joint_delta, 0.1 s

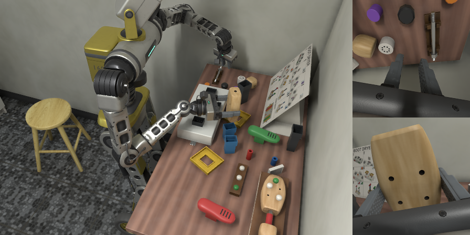R joints 4 12 -49 117 -52 -38 57, 447 20 207, 94 34 0, 34 -94 1, 83. L joints 17 72 -29 121 49 -97 99, 362 412 128, 12 35 -93, -89 45 5, 27. Torso joints 466. Base. Camera 470 -921 1037, -20 69 -70, 96 27 -1

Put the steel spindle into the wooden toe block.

R500500500500499500500490 L437505492516431479677500 B500500500
